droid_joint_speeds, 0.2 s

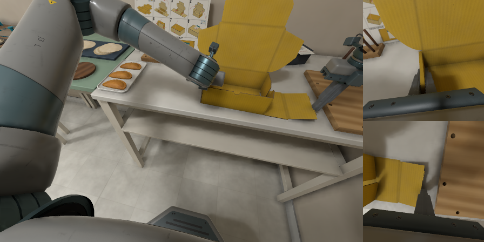R joints 117 54 -116 95 -75 84 -140, 614 -389 33, 0 1 -100, -5 -100 -1, 0. L joints 110 18 -116 117 45 -74 110, 690 28 28, 77 -4 -63, -5 -100 0, 10. Torso joints 549. Base. Camera 127 14 409, 62 15 -77, 23 -97 0

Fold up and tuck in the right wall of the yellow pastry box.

[0.07, 0.02, 0.10, -0.07, 0.30, -0.04, -0.11, 1.00, 0.00, 0.00, 0.00, 0.00, 0.00, 0.00, 0.00, 0.93, 0.000, 0.000, 0.000, 0.00]
